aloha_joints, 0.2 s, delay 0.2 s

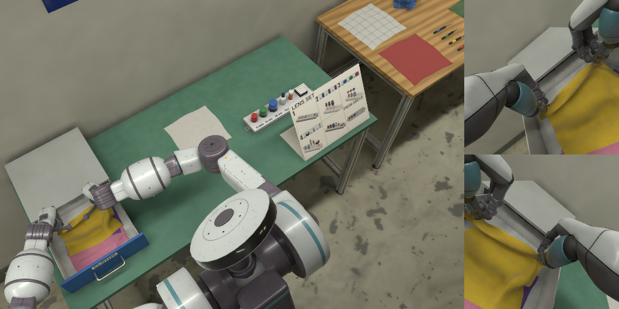R joints 100 2 -91 81 36 -76 77, 768 269 115, 7 0 -100, 99 15 7, 0, tips 23 62 150, 30 80 154, 6 55 152. L joints 96 72 -86 97 64 -39 27, 768 453 116, 8 0 -100, -98 17 -8, 0, tips 20 -47 154, 30 -63 155, 6 -59 154. Torso joints 475. Base. Camera -260 201 1742, 46 -27 -85, -57 -82 -5
[1.678, 1.249, -1.508, 1.701, 1.123, -0.685, 0.468, 0.00, 0.020, -0.047, 0.154, 0.030, -0.063, 0.155, 0.006, -0.059, 0.154, 1.742, 0.040, -1.590, 1.421, 0.635, -1.318, 1.352, 0.00, 0.023, 0.062, 0.150, 0.030, 0.080, 0.154, 0.006, 0.055, 0.152, 0.475, 0.000, 0.000, 0.000]

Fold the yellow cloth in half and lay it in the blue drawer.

[1.709, 1.229, -1.514, 1.668, 1.312, -0.890, 0.349, 0.00, 0.023, -0.071, 0.146, 0.029, -0.049, 0.150, 0.007, -0.055, 0.152, 1.716, 0.033, -1.520, 1.390, 0.835, -1.372, 1.259, 0.00, 0.023, 0.070, 0.147, 0.029, 0.074, 0.152, 0.006, 0.055, 0.151, 0.474, 0.000, 0.000, 0.000]
